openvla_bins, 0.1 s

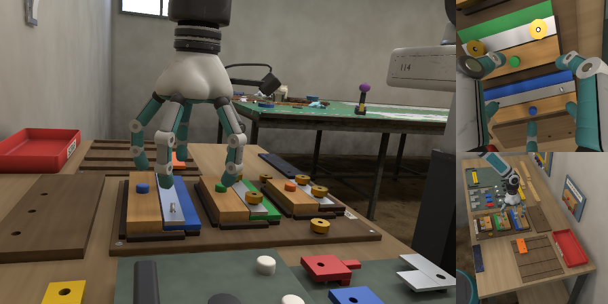R -52 17 466, -9 97 23, -81 7 -58, 117, tips 0 -70 147, 62 -20 147, 38 53 147, -38 52 147, -62 -20 147. Base. Camera 195, 8 -97 -23

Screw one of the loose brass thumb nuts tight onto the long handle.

133 129 127 129 115 125 160 128 130 128 125 129 128 126 126 128 130 126 128 131 129 128 128 128 128
